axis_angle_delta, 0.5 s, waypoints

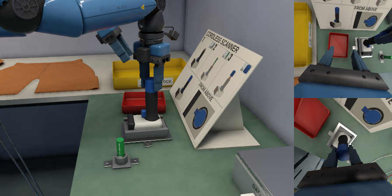R 552 26 162, 0 0 -100, 61 -79 0, 37. L 512 206 206, 52 -18 -84, -32 -95 0, 56. Base. Camera 377 -628 427, 22 88 -42, 97 -24 -1

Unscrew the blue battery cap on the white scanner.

right position: 0.0 0.0 0.0; rotation: 0.00 0.00 1.00 50.1; gripper: 0.0
left position: 0.0 0.0 0.0
base: 0.0 0.0 0.0
